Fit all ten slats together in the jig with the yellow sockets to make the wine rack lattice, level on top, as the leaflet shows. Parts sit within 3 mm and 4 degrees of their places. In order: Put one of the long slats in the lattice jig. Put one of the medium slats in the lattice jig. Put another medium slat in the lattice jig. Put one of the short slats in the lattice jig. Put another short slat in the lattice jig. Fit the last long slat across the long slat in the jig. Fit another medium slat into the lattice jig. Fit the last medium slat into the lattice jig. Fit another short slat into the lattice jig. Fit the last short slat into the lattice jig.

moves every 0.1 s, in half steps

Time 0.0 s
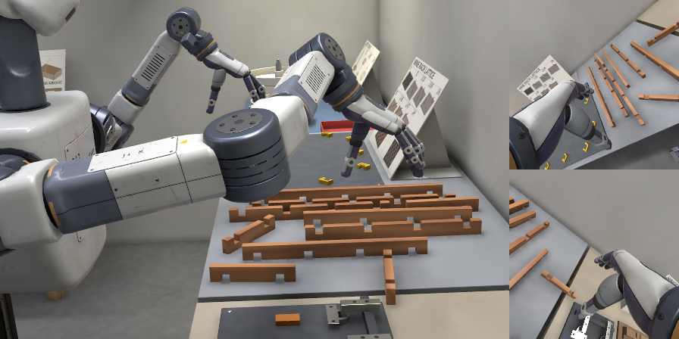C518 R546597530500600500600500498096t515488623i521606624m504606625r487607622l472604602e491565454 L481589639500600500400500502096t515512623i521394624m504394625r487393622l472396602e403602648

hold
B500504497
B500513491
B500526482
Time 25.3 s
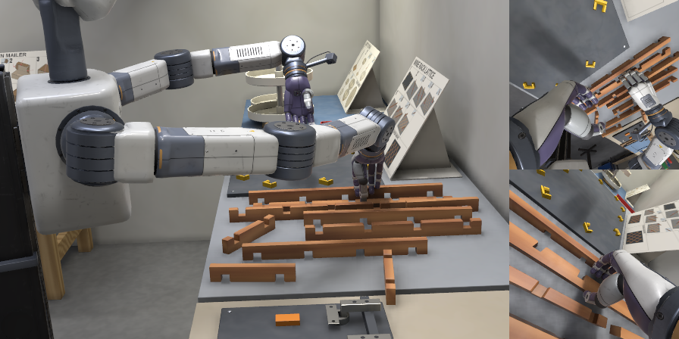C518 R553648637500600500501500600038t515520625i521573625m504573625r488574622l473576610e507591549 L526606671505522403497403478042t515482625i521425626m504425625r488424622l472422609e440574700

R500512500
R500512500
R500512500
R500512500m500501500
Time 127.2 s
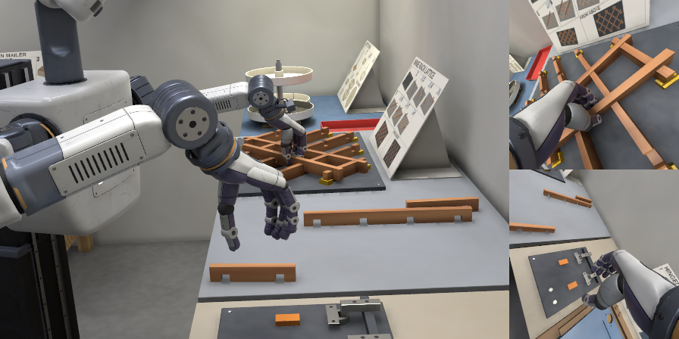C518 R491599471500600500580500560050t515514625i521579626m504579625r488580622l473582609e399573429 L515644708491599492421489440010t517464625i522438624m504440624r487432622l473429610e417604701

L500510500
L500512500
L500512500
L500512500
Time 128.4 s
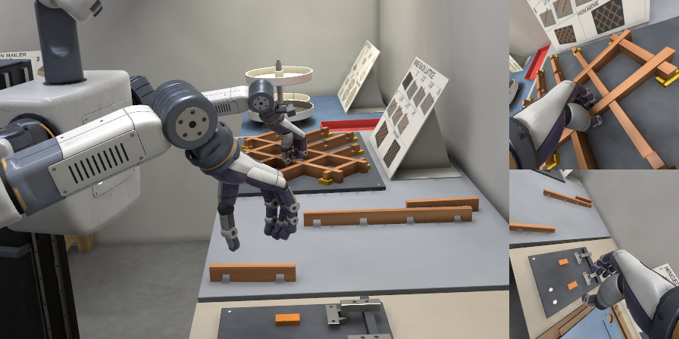C518 R491599471500600500580500560050t515514625i521579626m504579625r488580622l473582609e399573429 L515647708491599493421489440013t517466625i522437624m504438624r487431622l473429610e416604701

L500496500t499510499i500492501m500492501r500497500l500497500
L500480500t498507499i500495501m500496501r500503500l500503500e503506499
L501460498i499501501r500505500l500505500
L502438494
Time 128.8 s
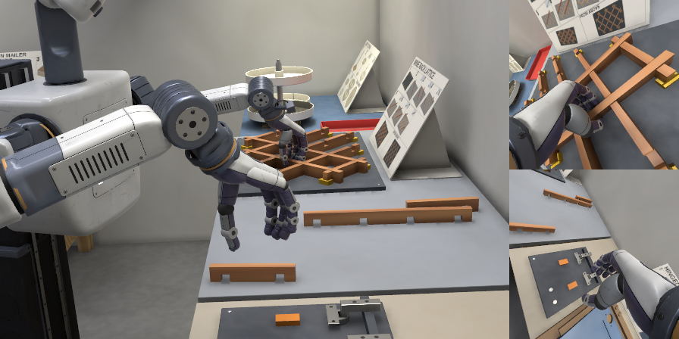C518 R491599471500600500580500560050t515514625i521579626m504579625r488580622l473582609e399573429 L515643708492599492421489440028t516474624i522430625m504432625r487430622l472428610e417604701

L509426482502496501500
L528432446502488501500
L548448409504478501500e581464512
L560470386504474501500e601456509
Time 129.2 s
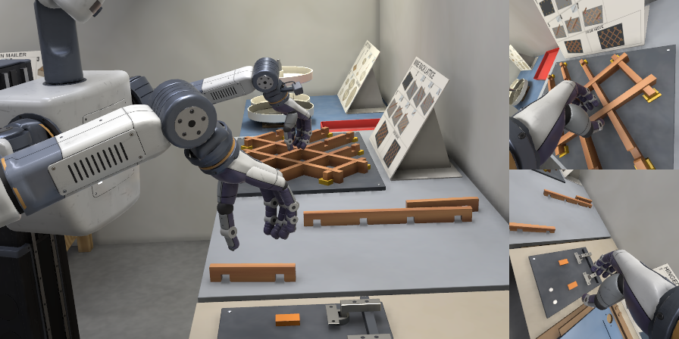C518 R491599471500600500580500560050t515514625i521579626m504579625r488580622l473582609e399573429 L519630698492599493426489433027t515474624i521433625m504432625r487432622l472429610e426599703

L565484379504472501500
L563494378504472501500
L561498377504470501500
L562500380503470503500
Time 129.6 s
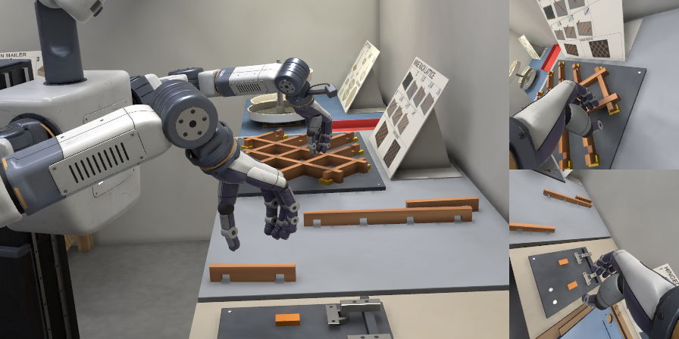C518 R491599471500600500580500560050t515514625i521579626m504579625r488580622l473582609e399573429 L532628674493600495441491420027t515474624i521433625m504432625r487432622l472429610e451584702

L563500378503470503500
L563500378503472503500
L563500378504472501500e631432402
L566500377502472501500e620444390
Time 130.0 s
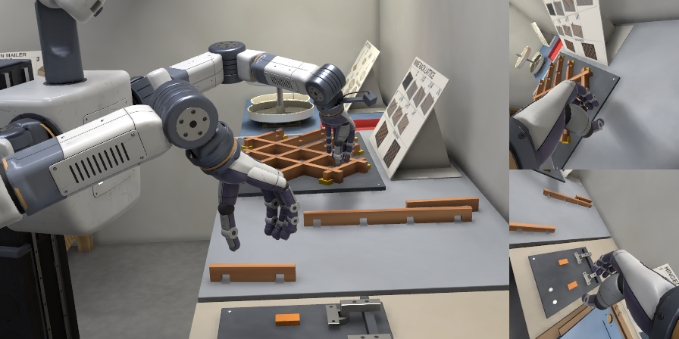C518 R491599471500600500580500560050t515514625i521579626m504579625r488580622l473582609e399573429 L545628650491600496459492409027t515474624i521433625m504432625r487432622l472429610e479568686

L563500378502472501500e610458378
L563502378503472503500
L562506382503472503500
L554512396501476503500
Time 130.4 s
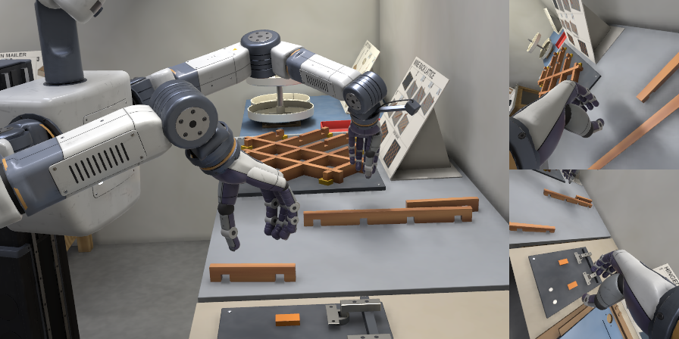C518 R491599471500600500580500560050t515514625i521579626m504579625r488580622l473582609e399573429 L558629625490599496478494403027t515474624i521433625m504432625r487432622l472429610e500563661

L544520414501480503500
L531526439500486500500
L519528458500490500500
L512522479
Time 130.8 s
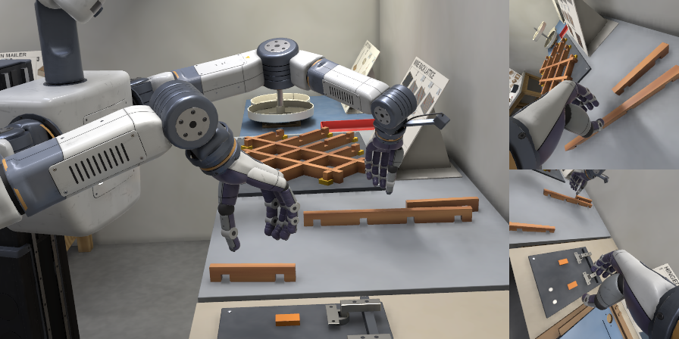C518 R491599470500600500580500560050t515514625i521579626m504579625r488580622l473582609e399573429 L565633612490599496488494401027t515474624i521433625m504432625r487432622l472429610e508567643

L505514493
L502506501
hold
hold
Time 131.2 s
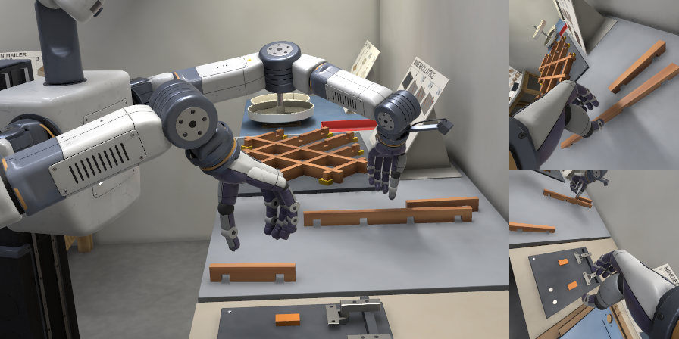C518 R491599471500600500580500560050t515514625i521579626m504579625r488580622l473582609e399573429 L566636610490599495490494401027t515474624i521433625m504432625r487432622l472429610e508568642

hold
L500514500
L500528500
L500544500e505518493
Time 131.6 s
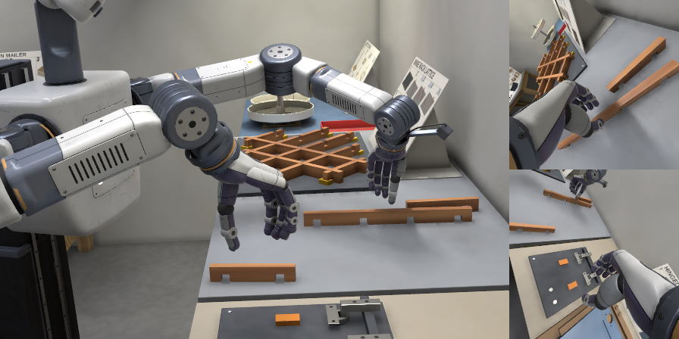C518 R491599471500600500580500560050t515514625i521579626m504579625r488580622l473582609e399573429 L566639610490599495490494401027t515474624i521433625m504432625r487432622l472429610e509569642

L501552498e503518492
L498552499
L500540500
L500524500
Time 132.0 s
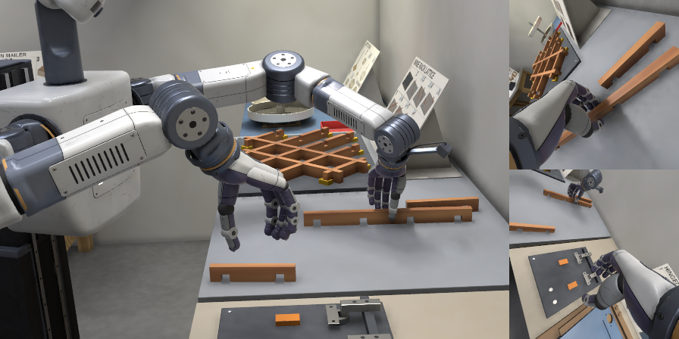C518 R491599471500600500580500560050t515514625i521579626m504579625r488580622l473582609e399573429 L566649610490599495490494401027t515474624i521433625m504432625r487432622l472429610e509573640

L500512500
L500504500
hold
hold
Lt500490501i501505500m499506501
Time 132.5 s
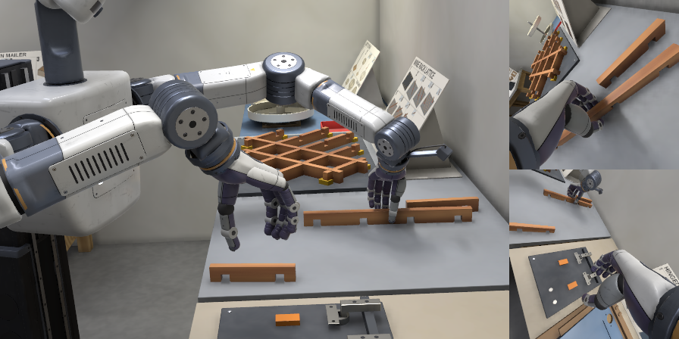C518 R491599471500600500580500560050t515514625i521579626m504579625r488580622l473582609e399573429 L566649610490599495490494401027t515474624i521433625m504432625r487432622l472429610e510574640

Lt501484499i501512497m500511496
Lt502482497m500511495
Lt503479494i499511496m501511495
Lt503476492i499511496m501510495
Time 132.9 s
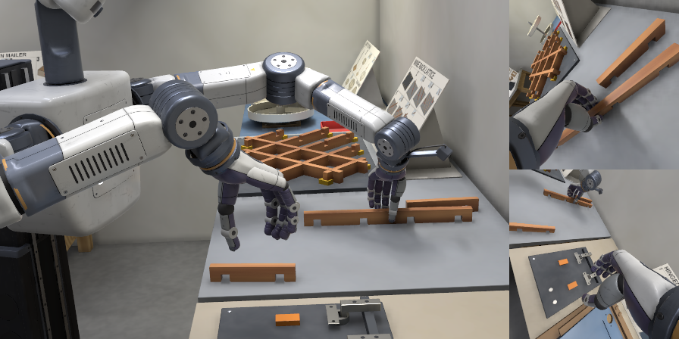C518 R491599471500600500580500560050t515514625i521579626m504579625r488580622l473582609e399573429 L566649610490599495490494401011t516466625i522439624m504440623r487432622l472429610e510574640

hold
Lm500511495
hold
Lm500510495
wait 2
L500482500
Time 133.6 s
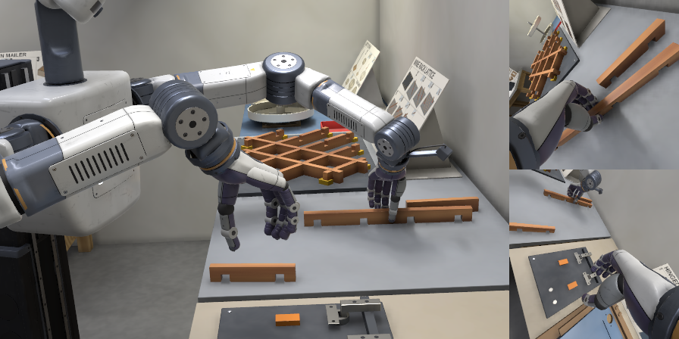C518 R491599471500600500580500560050t515514625i521579626m504579625r488580622l473582609e399573429 L566649610490599495490494401010t516465625i522439624m504440623r487432622l472429610e510574640

L500460500
L497434501
L492422510500502500500e491458520
L472424543500506500500e473454563
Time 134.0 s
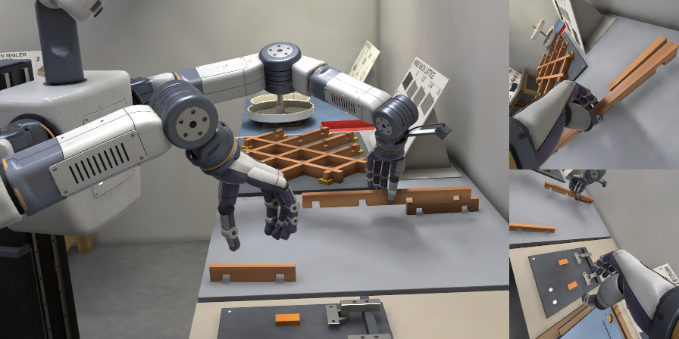C518 R491599471500600500580500560050t515514625i521579626m504579625r488580622l473582609e399573429 L565638611490599495489494401010t517465625i522439624m504441623r487432622l472429610e508569642

L450440580500512500500e457462601
L436462607497516501500e439478627
L433478616497518501500e428492629
L437490617497518501500e420506622
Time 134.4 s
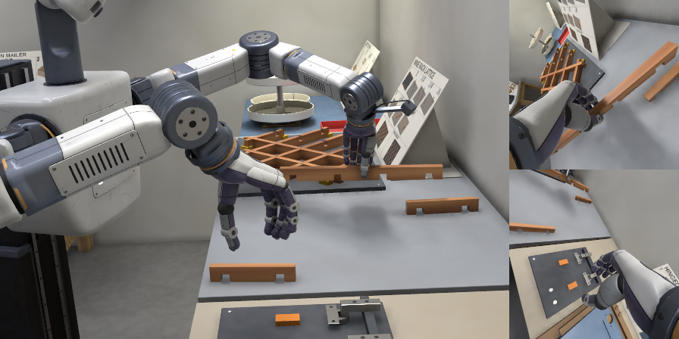C518 R491599471500600500580500560050t515514625i521579626m504579625r488580622l473582609e399573429 L552629633490599495478493403010t517465625i522439624m504441623r487432622l472429610e497563666

L441496617499518502500
L443500618499518502500
L446500621499518502500
L451500625498518499500
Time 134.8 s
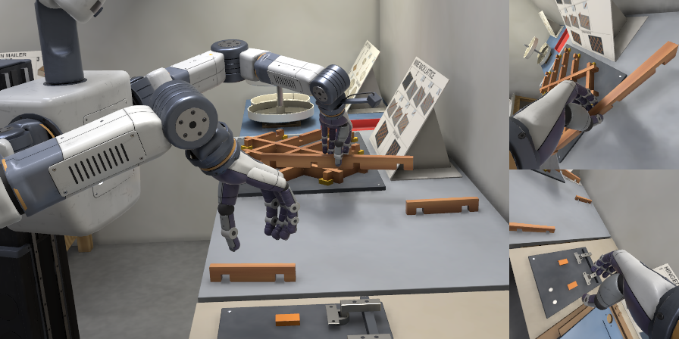C518 R491599471500600500580500560050t515514625i521579626m504579625r488580622l473582609e399573429 L541629657488599496465492407010t517465625i522439624m504441623r487432622l472429610e478569688

L457500627498518499500
L460500628497518501500
L465498628499518502500
L470500630500518500500e404562531
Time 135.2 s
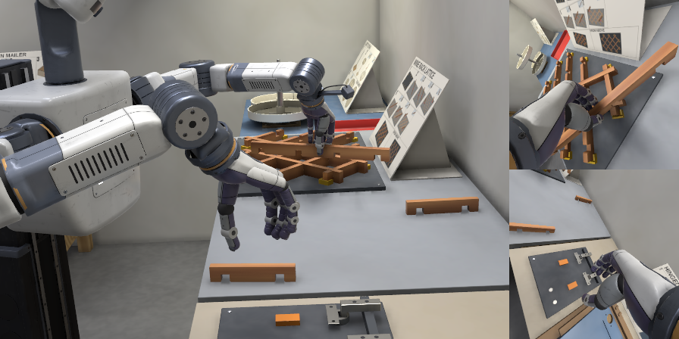C518 R491599471500600500580500560050t515514625i521579626m504579625r488580622l473582609e399573429 L533629683487599496453490412010t517465625i522439624m504441623r487432622l472429610e455582700

L474500631500518500500e414560520
L480500633500518500500e428550512
L486500633499520502500e447534506
L492500633499520502500e461524503
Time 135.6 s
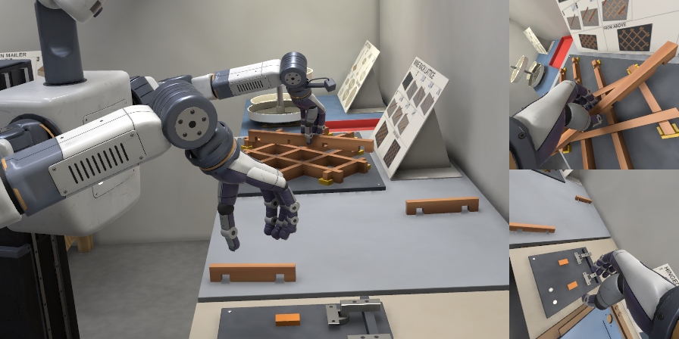C518 R491599471500600500580500560050t515514625i521579626m504579625r488580622l473582609e399573429 L529629710486599496442489419010t517465625i522439624m504441622r487432622l472429610e440592703

L499498632500518500500e478514501
L505498634500518500500e500502500
L510498631500518500500e515492499
L517500629500518500500e533480497
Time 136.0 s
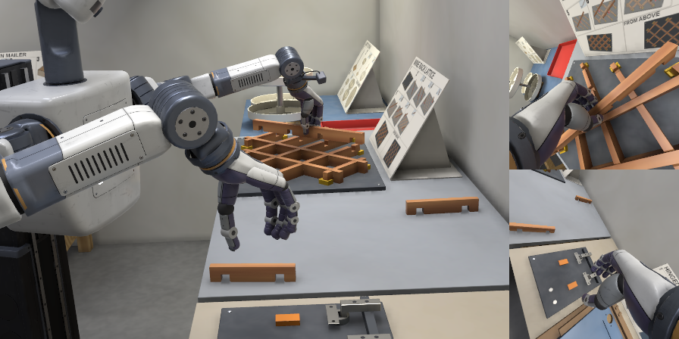C518 R491599471500600500580500560050t515514625i521579626m504579625r488580622l473582609e399573429 L529629734485599496434487426010t517465625i522439624m504441622r487432622l472429610e439593703

L523502625500518500500
L526506611500516500500
L524510592500514500500
L521516567503510499500
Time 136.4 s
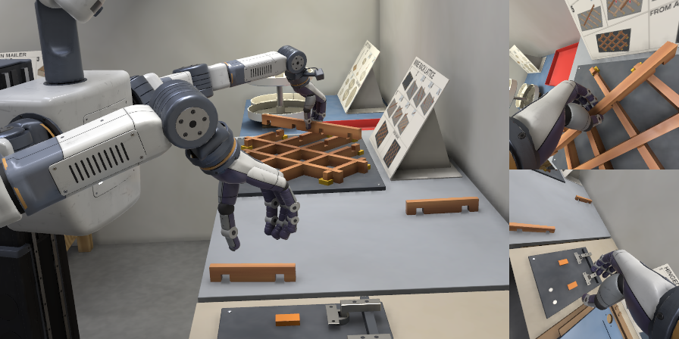C518 R491599471500600500580500560050t515514625i521579626m504579625r488580622l473582609e399573429 L533631759484599497425485435010t517465625i522439624m504441622r487432622l472429610e451585701

L517518547503506499500
L512514526
L507508509
hold
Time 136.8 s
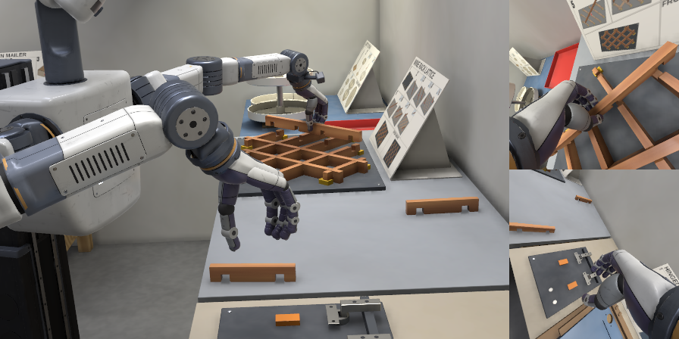C518 R491599471500600500580500560050t515514625i521579626m504579625r488580622l473582609e399573429 L535634763484599498424486436010t517465625i522439624m504441622r487432622l472429610e459580699

L503502499501500498500
hold
hold
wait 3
L500500500500502500500
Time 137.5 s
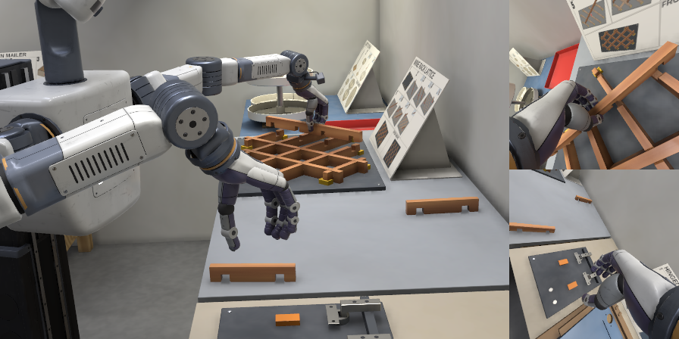C518 R491599471500600500580500560050t515514625i521579626m504579625r488580622l473582609e399573429 L535635763484599498424487436010t517465625i522439624m504441622r487432622l472429610e459580699

L500504500500504500500
L497504501500506500500
L499504502
L500506500498502499500
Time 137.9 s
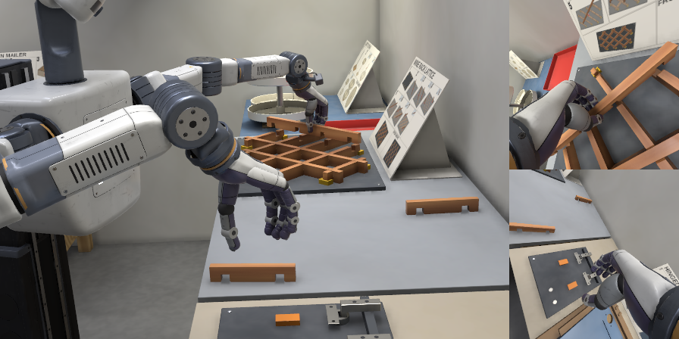C518 R491599471500600500580500560050t515514625i521579626m504579625r488580622l473582609e399573429 L535636764484599498422487439010t517465625i522439624m504441622r487432622l472429610e459580699

L500508500
L498512499
L500512500
L500510500
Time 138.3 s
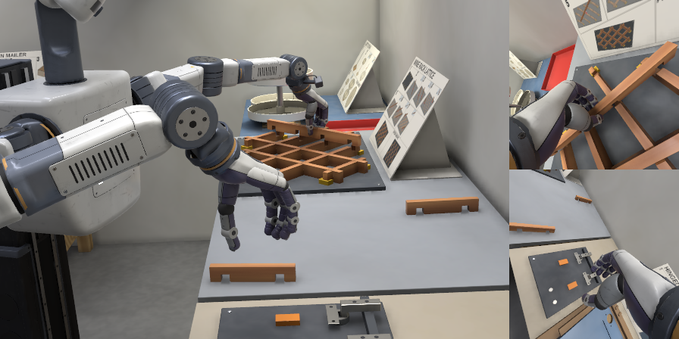C518 R491599471500600500580500560050t515514625i521579626m504579625r488580622l473582609e399573429 L535637763485599498422486439010t517465625i522439624m504441622r487432622l472429610e460580699

L500508500
L500510500
L500510500
L500510500
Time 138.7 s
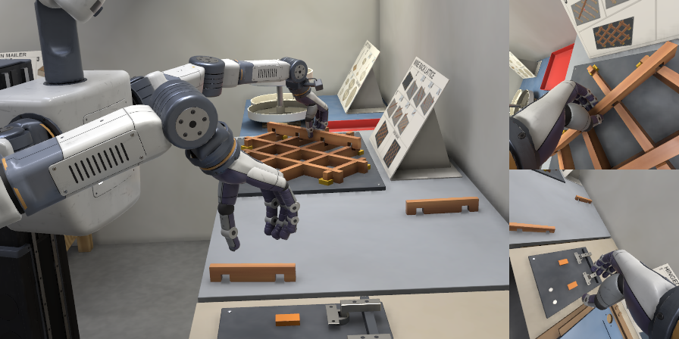C518 R491599471500600500580500560050t515514625i521579626m504579625r488580622l473582609e399573429 L535640763485599498422486439010t517465625i522439624m504441622r487432622l472429610e460580698

L500510500
L500510500
L500510500
L500510500
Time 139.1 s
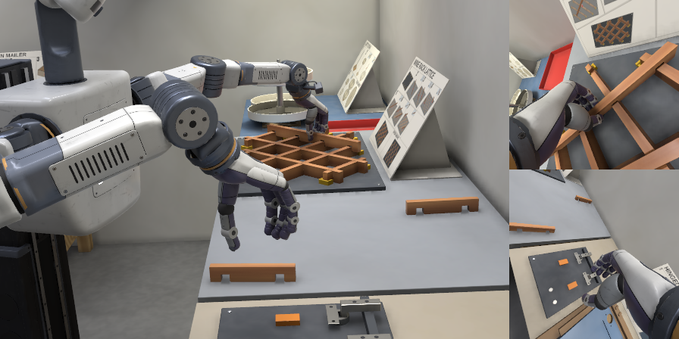C518 R491599471500600500580500560050t515514625i521579626m504579625r488580622l473582609e399573429 L535642763485599498422486439010t517465625i522439624m504441622r487432622l472429610e460580698

L500510500
L500510500
L500510500
L500510500
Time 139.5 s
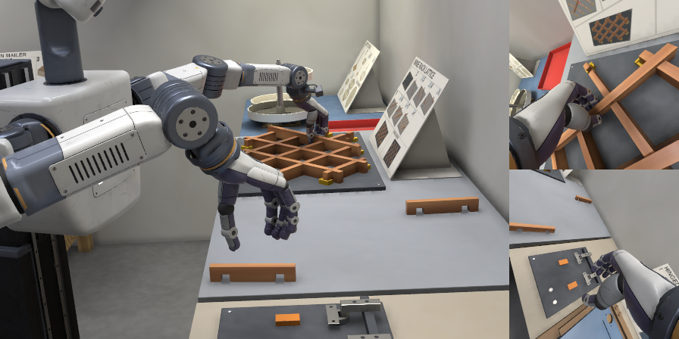C518 R491599471500600500580500560050t515514625i521579626m504579625r488580622l473582609e399573429 L535644763485599498422486439010t517465625i522439624m504441622r487432622l472429610e461580698

L500510500
L500512500
L500510500
L500506500
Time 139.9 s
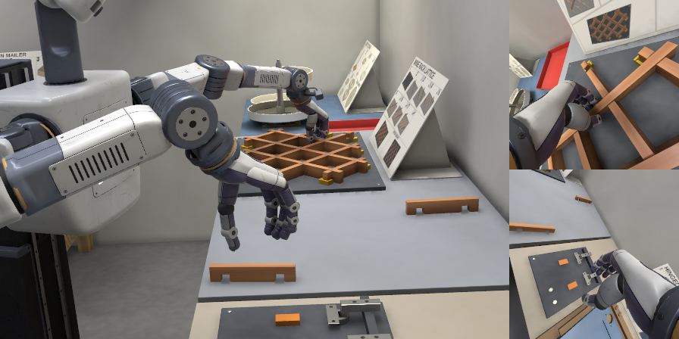C518 R491599471500600500580500560050t515514625i521579626m504579625r488580622l473582609e399573429 L535647763485599498422486439010t517465625i522439624m504441622r487432622l472429610e462580698

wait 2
Lt501482494i499508497m501507497
Lt500494498i500503499m500502499
Lt500501500i500499500m500499500r500499500l500499500
Lt500503500i500497500m500497500r500496500l500496500
Lt500505500i500495500m500495500r500494500l500494500
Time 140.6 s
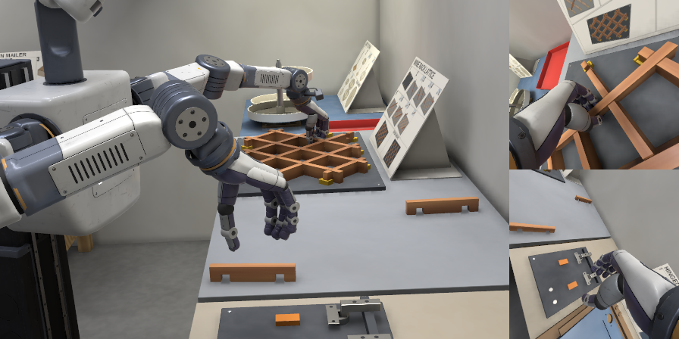C518 R491599471500600500580500560050t515514625i521579626m504579625r488580622l473582609e399573429 L535647763485599498422486439014t517468625i522437624m504439622r487430622l472428610e462580697

L500498500t499509499i500492501m500491502r500497500l500497500
L500480500t498507499i499495501m500494502r500502500l500502500
L499460497t499503500i499500501m500498502r500505500l500505500
L501438492t499500500i499502500
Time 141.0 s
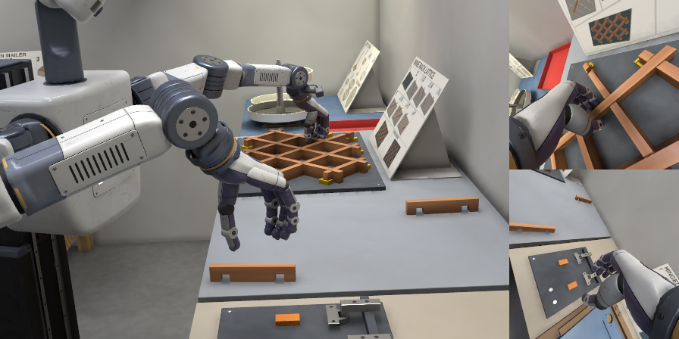C518 R491599471500600500580500560050t515514625i521579626m504579625r488580622l473582609e399573429 L535643763485599498422486439029t516475625i522431625m504432625r487430622l472427610e461580698

L500428481500498500500
L502436452498492499500
Re499500502 L503452420497488497500e438522520
L506468396498484495500m500499500
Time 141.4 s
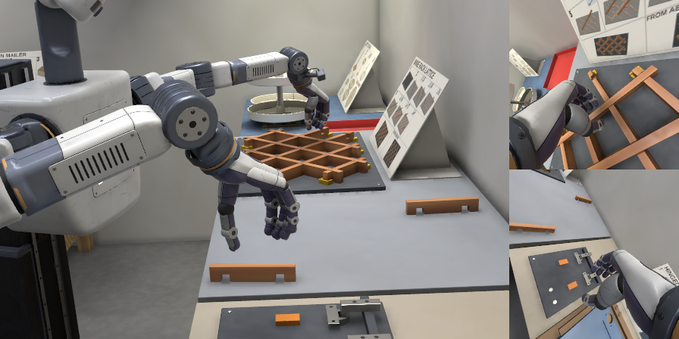C518 R491599471500600500580500560050t515514625i521579626m504579625r488580622l473582609e399573429 L536631754486599496425487436027t515475625i521433625m504433625r487432622l472429610e451583701

L507480379498482495500
L511492368496480494500
L515500363494480494500
L517504364494480494500
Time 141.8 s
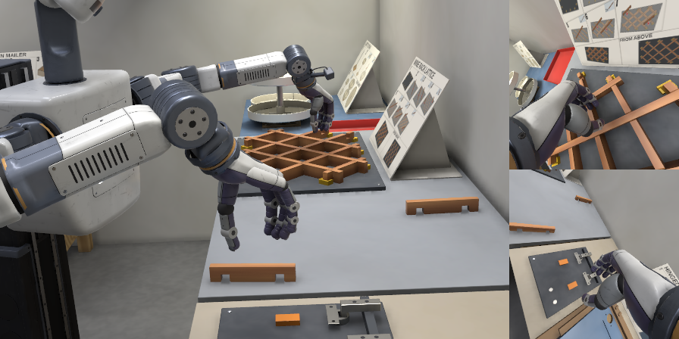C518 R491599471500600500580500560050t515514625i521579626m504579625r488580622l473582609e399573429 L537628732491599494432490427027t515475625i521433625m504432625r487432622l472429610e443586703

L519506364495480496500e514498497
L522504363495480496500e530494494
L526504363496480494500
L530504364496480494500
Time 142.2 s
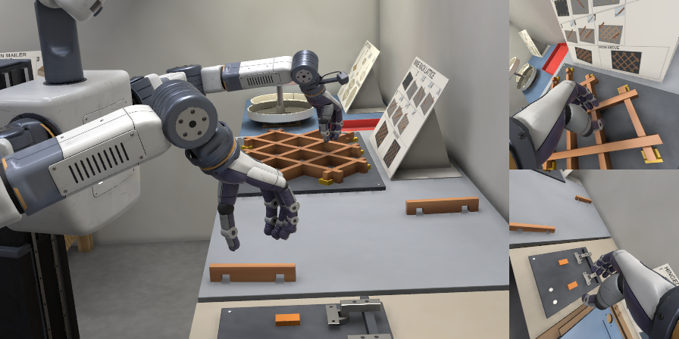C518 R491599471500600500580500560050t515514625i521579626m504579625r488580622l473582609e399573429 L543628702498600491444491417027t515475625i521433625m504432625r487432622l472429610e448584702

L533504367496480494500
L536502371498480495500
L540502372498480495500
L546500372498480495500
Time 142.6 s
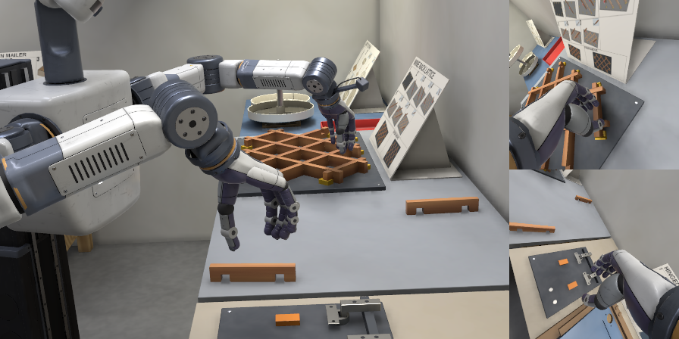C518 R491599471500600500580500560050t515514625i521579626m504579625r488580622l473582609e399573429 L550628675504599489456492411027t515475625i521433625m504432625r487432622l472429610e463578697

L552500374498478493500e601462438
L557500376498478493500e606462423
L563500383498480493500e601470415
L570502387498480493500e596478405
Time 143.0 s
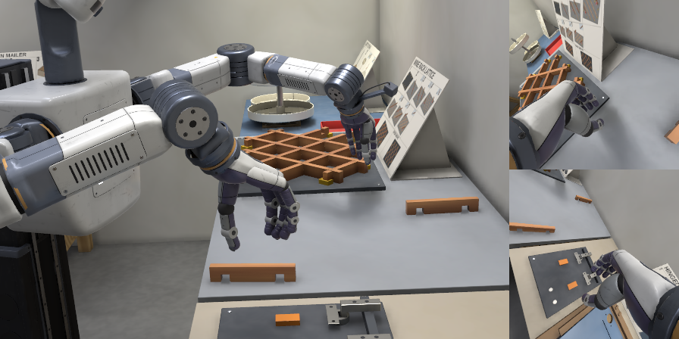C518 R491599471500600500580500560050t515514625i521579626m504579625r488580622l473582609e399573429 L562628650510599489470493405027t515475625i521433625m504432625r487432622l472429610e484571683

L579506392501480492500e595486390
L589510400501480492500e588492379
L598514412501480492500
L599518427501482492500
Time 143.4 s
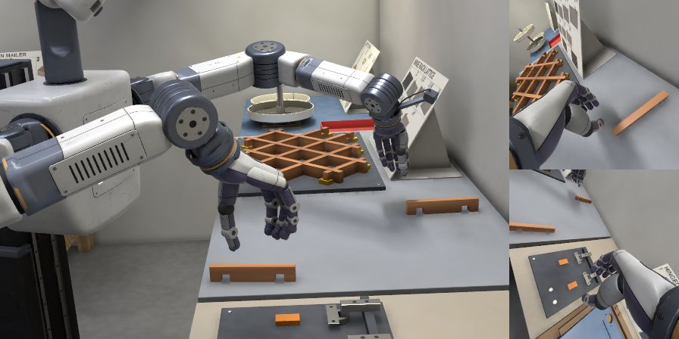C518 R491599471500600500580500560050t515514625i521579626m504579625r488580622l473582609e399573429 L577630632516598491481494402027t515475625i521433625m504432625r487432622l472429610e502569659

L591520448500484494500
L577520468502488494500
L563518484502490494500
L543514494501494496500
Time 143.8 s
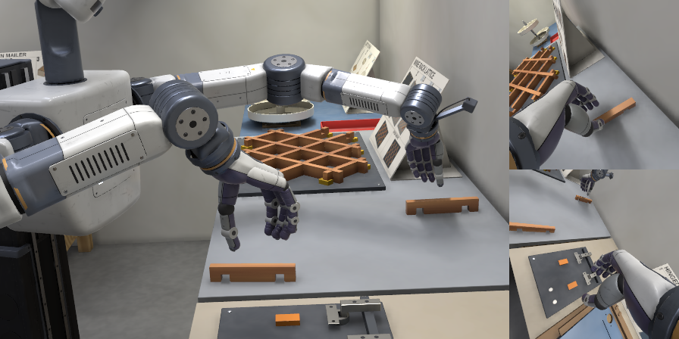C518 R491599471500600500580500560050t515514625i521579626m504579625r488580622l473582609e399573429 L595634622520598494492496400027t515475625i521433625m504432625r487432622l472429610e510575636

L525510501501496498500
L512504502
hold
hold
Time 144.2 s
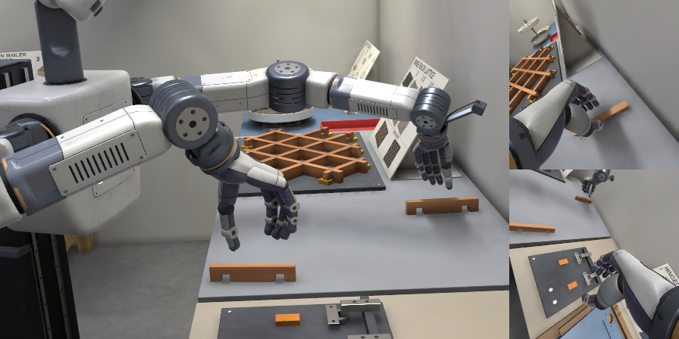C518 R491599471500600500580500560050t515514625i521579626m504579625r488580622l473582609e399573429 L600635622521598495494496400027t515475625i521433625m504432625r487432622l472429610e511577631

hold
hold
L502514501
L502528501
L500546500
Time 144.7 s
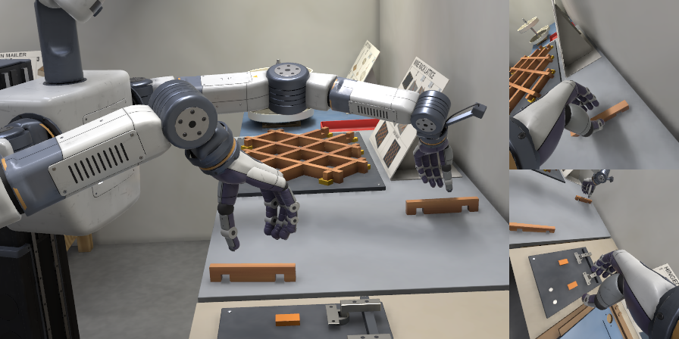C518 R491599471500600500580500560050t515514625i521579626m504579625r488580622l473582609e399573429 L600638622521598495494496400027t515475625i521433625m504432625r487432622l472429610e512579630

L500552500
L500550500
L500540500
L500526500
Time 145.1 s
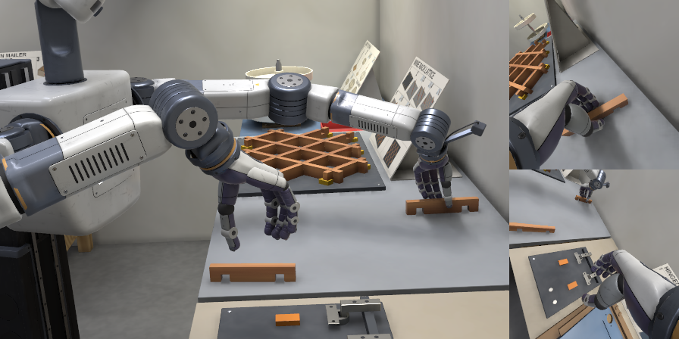C518 R491599471500600500580500560050t515514625i521579626m504579625r488580622l473582609e399573429 L600648622521598495494496400027t515475625i521433625m504432625r487432622l472429610e512584629

L500512500
L500504500
hold
hold
Lt500492500i500505501m500506501
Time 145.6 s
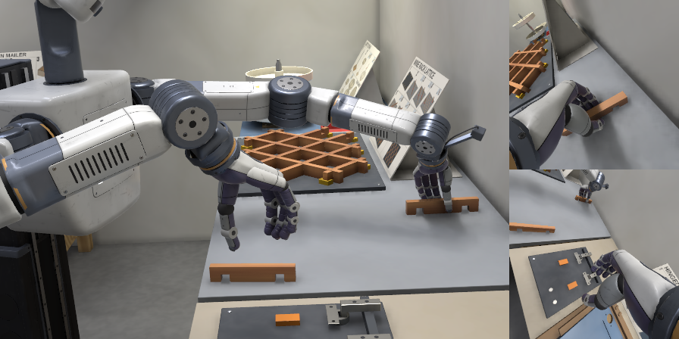C518 R491599471500600500580500560050t515514625i521579626m504579625r488580622l473582609e399573429 L600649622521598495494496400027t515475625i521433625m504432625r487432622l472429610e512585628

Lt502482498i500511497m500511496
Lt502482497i500512497m500511496
Lt503480495i500511496m501511495
Lt503476492i500511496m501510495
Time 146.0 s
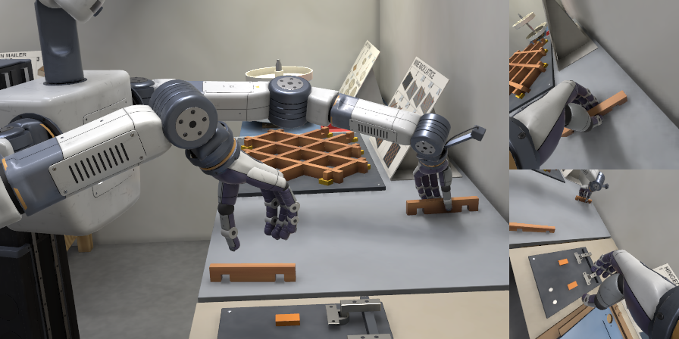C518 R491599471500600500580500560050t515514625i521579626m504579625r488580622l473582609e399573429 L600649622521598495494496400011t517466625i522439624m504440623r487432622l472429610e512585628

Lt502476491m501510495
Lt500475491
Li499512496
hold
